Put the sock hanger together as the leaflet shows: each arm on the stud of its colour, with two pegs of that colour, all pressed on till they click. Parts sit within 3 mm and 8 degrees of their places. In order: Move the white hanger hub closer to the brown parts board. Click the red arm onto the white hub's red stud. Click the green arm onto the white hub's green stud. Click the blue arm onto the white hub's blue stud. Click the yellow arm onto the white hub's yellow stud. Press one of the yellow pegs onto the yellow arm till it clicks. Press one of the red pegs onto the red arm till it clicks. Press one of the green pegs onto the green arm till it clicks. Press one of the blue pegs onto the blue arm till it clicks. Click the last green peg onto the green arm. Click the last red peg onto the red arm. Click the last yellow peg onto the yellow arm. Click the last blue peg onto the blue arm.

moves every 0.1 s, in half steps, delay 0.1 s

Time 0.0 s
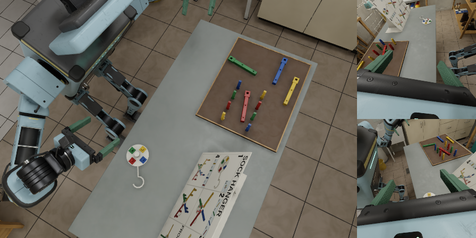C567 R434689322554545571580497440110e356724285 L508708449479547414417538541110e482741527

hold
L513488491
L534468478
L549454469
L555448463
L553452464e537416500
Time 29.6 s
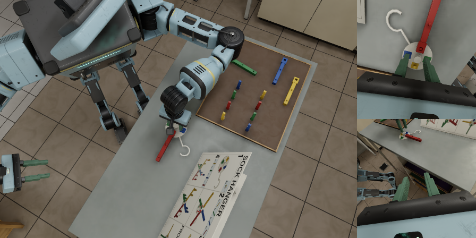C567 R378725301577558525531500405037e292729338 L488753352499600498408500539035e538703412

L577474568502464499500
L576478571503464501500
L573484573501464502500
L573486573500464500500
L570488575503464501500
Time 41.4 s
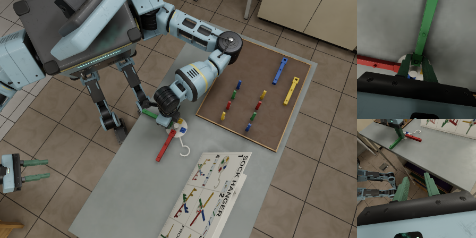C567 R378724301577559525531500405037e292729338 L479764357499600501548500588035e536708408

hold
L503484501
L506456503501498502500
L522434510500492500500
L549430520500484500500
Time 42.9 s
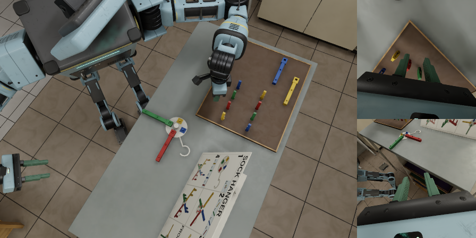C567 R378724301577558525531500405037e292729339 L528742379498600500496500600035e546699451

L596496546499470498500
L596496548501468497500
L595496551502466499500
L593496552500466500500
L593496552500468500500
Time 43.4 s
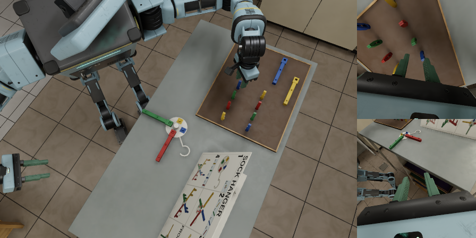C567 R378724301577558525531500405037e292729339 L554740393499600500466500594035e544700466

L592498555500468500500
L592498558501466497500
L590498559501466497500
L588500560500466500500
L586502561500466500500
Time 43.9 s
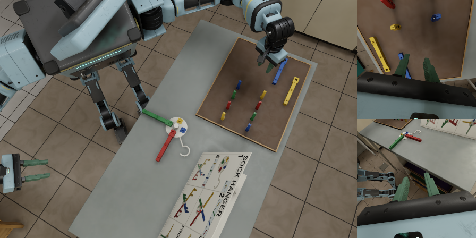C567 R378724301577558525531500405037e292729339 L581740410499600499435500576035e542700474

L586506561502466499500
L585512562501464497500
L581522559501466497500
L574536554502470499500
L553544539500478500500
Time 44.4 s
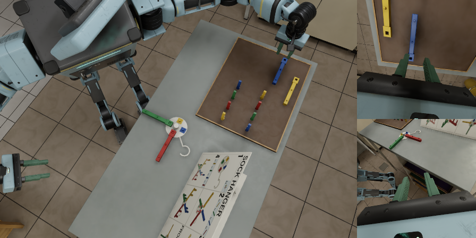C567 R378724301577558525531500405037e292729339 L601743425499600500416500554035e542700473

L530546520501488497500
L511534507
L503516501
hold
hold
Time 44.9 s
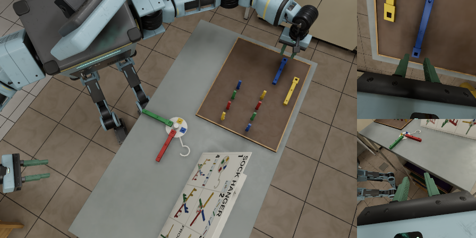C567 R378724301577558525531500405037e292729339 L607751430500600500412500547035e542701472

L501526497
L501548497500502500500
L502548499
L502534499
L500518500
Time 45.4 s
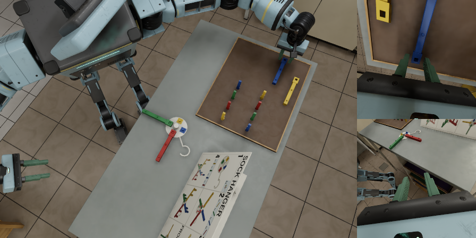C567 R378724301577558525531500405037e292729339 L607761429500600500412500548035e543703471

hold
hold
L499498498500500500465
hold
L500500500
hold
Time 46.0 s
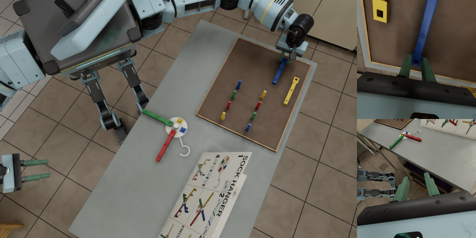C567 R378724301577558525531500405037e292729339 L607761429500600500412500548022e543703471

L500498500
L497480499
L495458496500498500500
L480438482498490501500
L461428465498482501500
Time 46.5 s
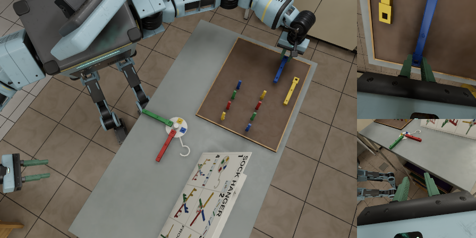C567 R378724301577559525531500405037e292729339 L606755428500600500411500546021e542702472

L446436451498474501500
L434452439499468503500
L427466434499466503500
L425476431499466503500
L420484431499464503500
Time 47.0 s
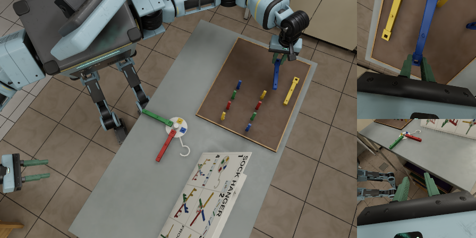C567 R378724301577559525531500405037e292729339 L587741411501600500402501517021e542700472

L420488431498464504500
L418492432498464504500
L417494433499464503500
L414496437499466503500e509500467
L415496438499466503500e508496463
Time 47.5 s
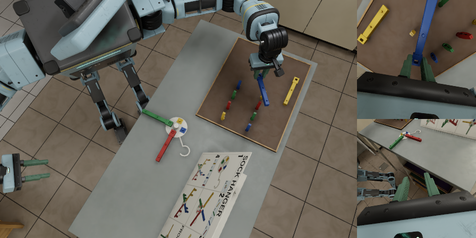C567 R378724301577559525531500405037e292729339 L567739394501600500401501487021e544701466

L414496439499466503500
L412498440499466503500
L411498443499466503500
L409496444499466503500
L408496445499466503500
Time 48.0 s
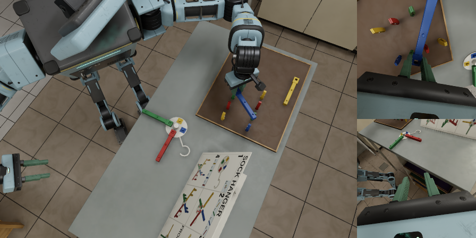C567 R378724301577559525531500405037e292729339 L544738378500600500410500456021e546702454

L407500448499466503500
L406502451499466503500e496500433
L406504451499468503500e492496431
L406510451501468502500
L407516452501468502500
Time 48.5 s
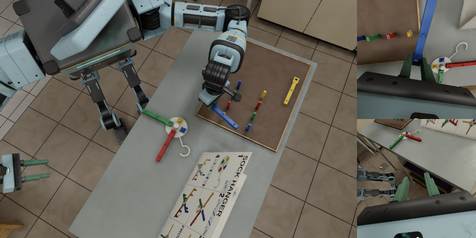C567 R378724301577559525531500405037e292729339 L518738363500600500428500430021e545702435

L408524454499470503500
L412532457499470503500
L425548463500474500500
L441560470500480500500
L467558482498488501500e490518478
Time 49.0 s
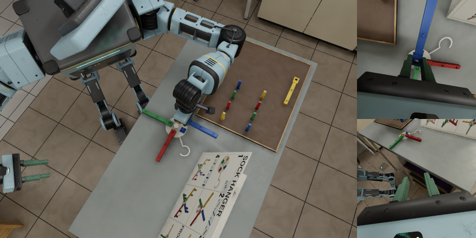C567 R378725301577559525531500405037e292729339 L496748351501600500449501414021e539706414

L487546494e498512497
L497524499e498514501
Le497508499
hold
hold
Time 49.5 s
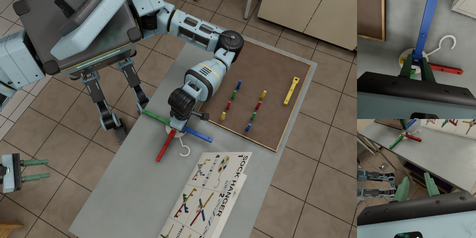C567 R378724301577559525531500405037e292729339 L493756350500600500453500412021e538711411

L503508501
L504516500501502497500
L504518500
L502518499
L502518499
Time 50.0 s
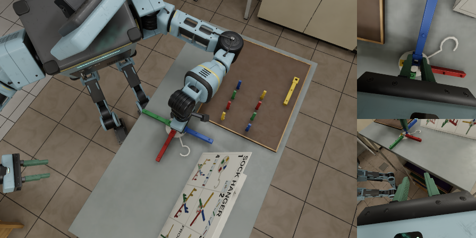C567 R378725301577558525531500405037e292729339 L493760350501600500452501412021e538712412

L500518500
L500516500
L500516500
L502516499
L500518500
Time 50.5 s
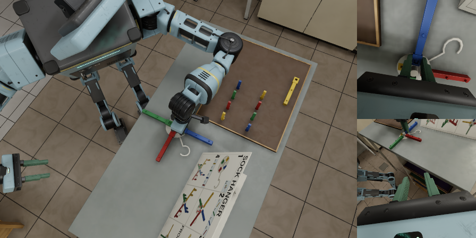C567 R378724301577558525531500405037e292729339 L493763350501600500452501412021e537714412

L500524500
L502530499
hold
hold
hold
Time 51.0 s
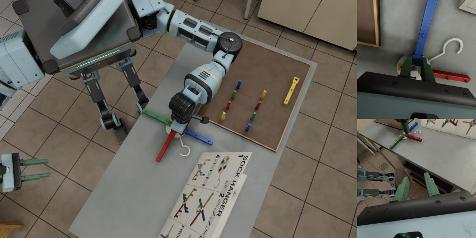C567 R378724301577558525531500405037e292729339 L493764350501600499452500412021e537714412

L501516502
L501504502
L500496500
L500492500
L500492500
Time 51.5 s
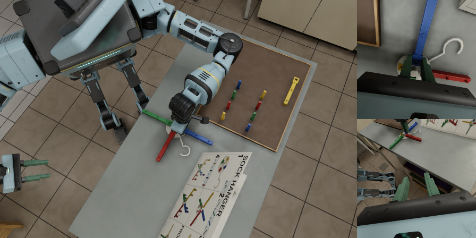C567 R378725301577558525531500405037e292729339 L493763350501600500452501412021e537714412

hold
hold
L500504500
L500508500
hold
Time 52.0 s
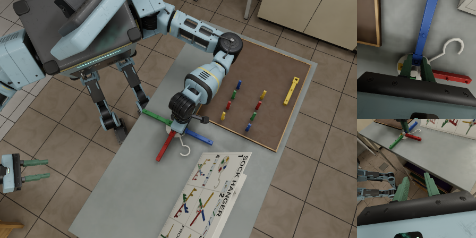C567 R378724301577558525531500405037e292729339 L493763350501600500452501412021e537714412

hold
hold
L500504500498500501514
hold
L500502500
hold
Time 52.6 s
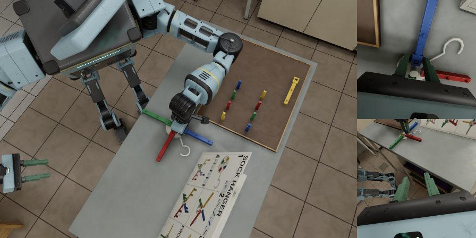C567 R378724301577558525531500405037e292729339 L493764350501600500452501412035e537715412

L503482501499498498500
L507454500e504472500
L528436504497492495500
L560432507494480490500
L582442510495472487500
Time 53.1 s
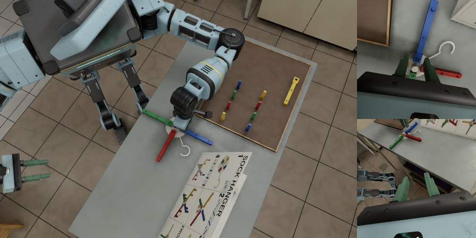C567 R378724301577558525531500405037e292729339 L498754350505600498456500410035e539710413

L592458511495470484500
L595474512495468484500
L596480513494468482500
L594486514496468481500
L592490515499468482500e508486525
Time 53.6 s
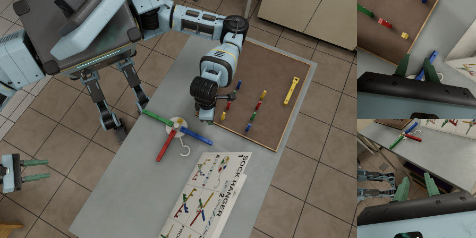C567 R378724301577558525531500405037e292729339 L523744354521598497485500401035e543704424

L592494515499468482500
L592494518501468481500
L588496520501468481500
L587498521501468481500
L583498523503468482500
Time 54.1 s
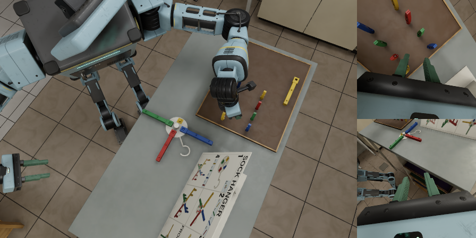C567 R378724301577558525531500405037e292730338 L548743359537593506516500401035e545702430

L581498524505468481500
L580500525505468481500
L576500527506470483500e499496494
L575500530509470483500e498492489
L574500531509468483500
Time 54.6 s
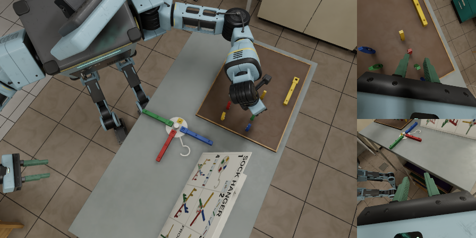C567 R378724301577559525531500405037e292729339 L570742367548585524544500410035e545702430

L571502535509468483500
L572502536510468485500
L570506540513468486500
L569508543513470486500
L571512546513470486500
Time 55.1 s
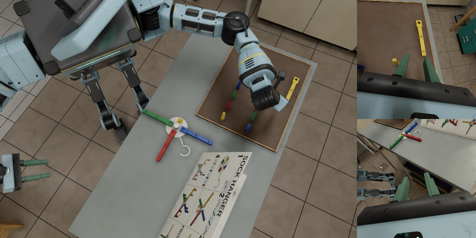C567 R378724301577559525531500405037e292730338 L591744378548573550572501430035e543703425

L575516553514468487500
L571524558512472488500
L567532563511478491500
L555534558509484495500
L537532543505492497500
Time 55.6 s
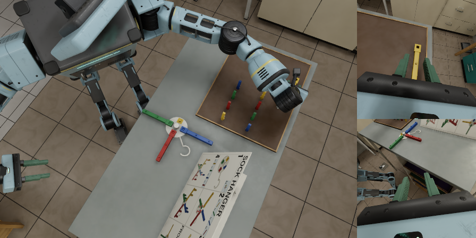C567 R378724301577559525531500405037e292730338 L608749393539563567586500449035e541706418

L520524526
hold
hold
hold
hold
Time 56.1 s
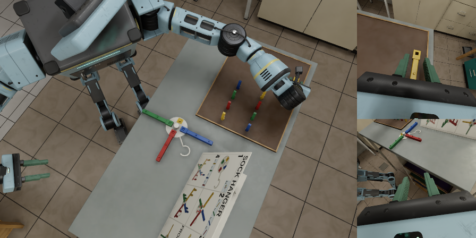C567 R378724301577558525531500405037e292730338 L612753398539562569587500451035e541708418

L509512511
L518522522500498500500
L518524527
L513522522
L511518519
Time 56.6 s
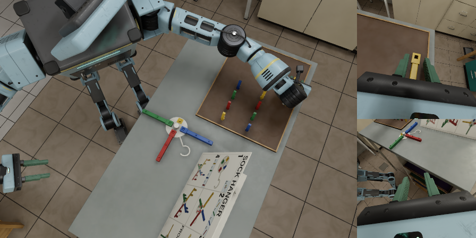C567 R378724301577558525531500405037e292730338 L615758402538562569587500451035e541710418

L508512514
L505506509
hold
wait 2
L499500498500500500465
hold
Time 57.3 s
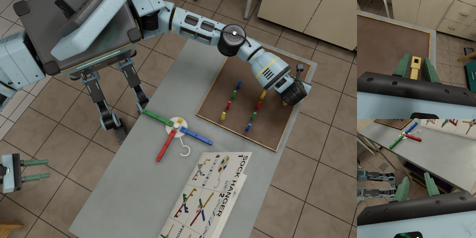C567 R378724301577558525531500405037e292730338 L616760405538562569587500451035e541711420

hold
hold
hold
hold
L500488500
L498468501500502500500
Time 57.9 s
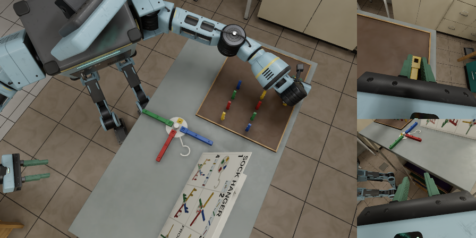C567 R378724301577558525531500405037e292730338 L616760405538562569587500451021e541711419

L494446497500508500500
L482432490500518500500
L475430485500526500500
L468444481500532500500
L464460477500534500500
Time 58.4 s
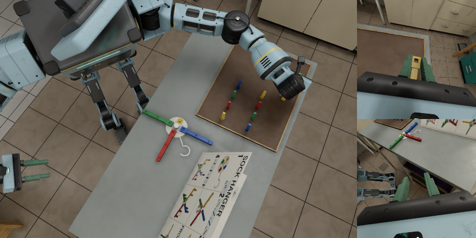C567 R378724301577558525531500405037e292730338 L613745402547562563580500440021e545704432

L463470476502536499500e505482553
L463478476500536500500
L463484476500536500500
L461488477500536500500
L461490477500536500500
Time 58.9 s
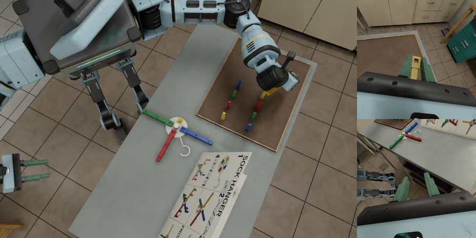C567 R378725301577558525531500405037e292729339 L603737396566561544555500417021e546700446

L461492477500536500500
L460494475500536500500
L458496476500536500500
L456498477502538499500
L455498475502538499500
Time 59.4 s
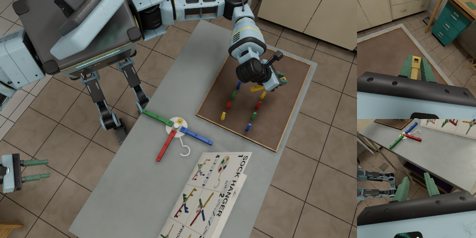C567 R378725301577558525531500405037e292729339 L592735389577561518524500403021e546700456

L455500475500536500500
L454502476500536500500
L455502478500536500500
L453502479500536500500
L450502478500538500500
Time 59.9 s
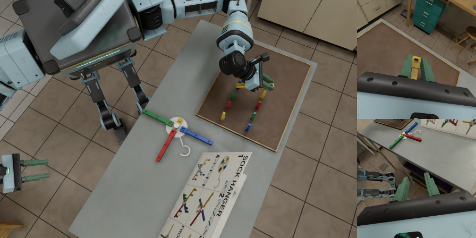C567 R378724301577558525531500405037e292729339 L579735383579561491488500401021e544701464

L450502478500538500500
L450502478500536500500
L447504477500536500500
L447504480500538500500
L445504481500538500500
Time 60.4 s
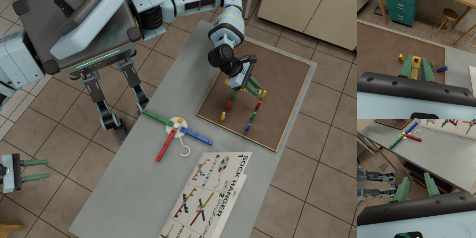C567 R378724301577558525531500405037e292729339 L565736376570561464455500411021e543701471

L443502482500536500500
L443502482500536500500
L443504482500538500500
L442504483500538500500
L440502484499536498500
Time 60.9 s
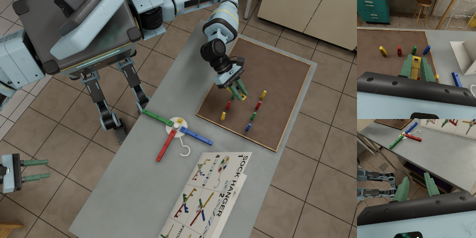C567 R378725301577558525531500405037e292729339 L550737371553562442426500432021e540701477

L440504484500536500500e495506512
L438506485500538500500e496506509
L439504487500538500500e496502509
L439504487500536500500e498500504
L437508488500536500500e500500500
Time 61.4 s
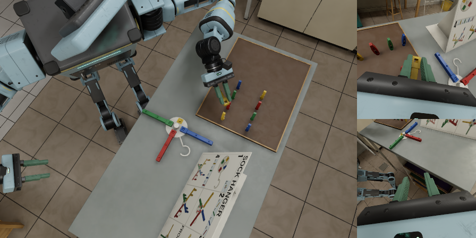C567 R378724301577558525531500405037e292730338 L532738366527561426406500465021e539701481

L436508489500538500500e501500497
L436508489499538498500e503500494
L436508489499536498500e505502488
L437510491500536500500
L435512492502536499500
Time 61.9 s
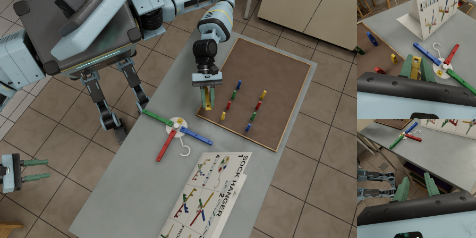C567 R378724301577559525531500405037e292730339 L516740363503561421400500496021e540701479

L435514492502536499500
L435516492500536500500
L437522491500536500500
L438530492500536500500e513502462
L444538496500532500500e511502463
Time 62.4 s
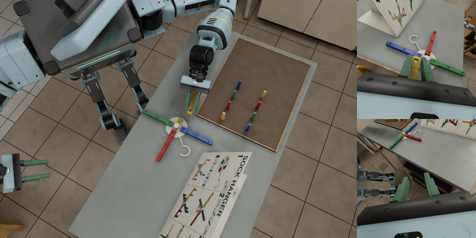C567 R378724301577559525531500405037e292730338 L498745361476562425405500531021e542703472

L463542496499522498500e508506470
L483540498500510500500
L494520501
hold
L500500500
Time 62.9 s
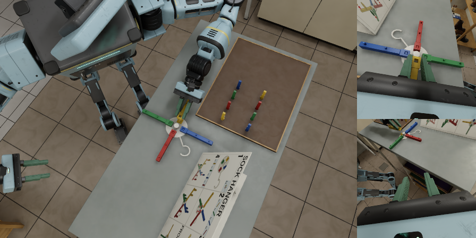C567 R378724301577558525531500405037e292730339 L489754360463561430412500547021e544704465

hold
L500504500
L499512498502502499500
L497520499
L497522499
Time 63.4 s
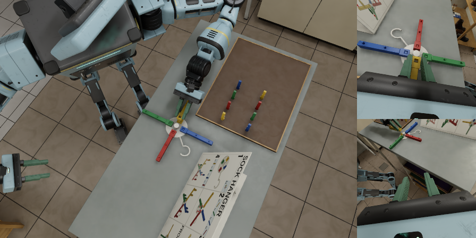C567 R378724301577558525531500405037e292730339 L489756360462562431412500548021e544705464

L499520498
L500518500
L500516500
L500516500
L500516500
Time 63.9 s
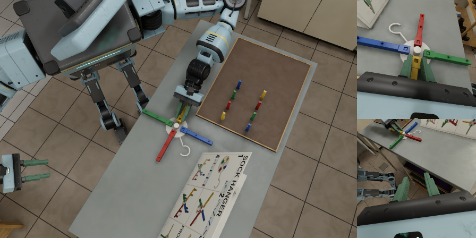C567 R378724301577558525531500405037e292730339 L488761360463562431412500548021e545706463

L499516498
L499518498
L499524498502502499500
L499528498
hold
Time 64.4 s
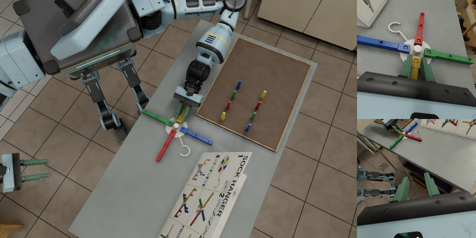C567 R378724301577558525531500405037e292730339 L488762360462561430412501548021e545707462

hold
L500514500
L501504502
L501496502
L500492500
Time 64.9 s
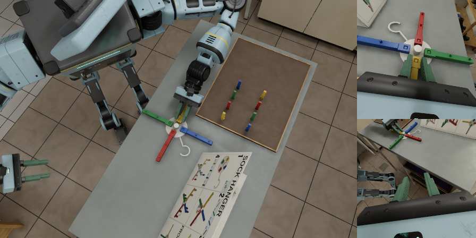C567 R378725301577558525531500405037e292730339 L488762360462562431412500548021e545707463

hold
L500496500
hold
hold
L500504500
L500508500
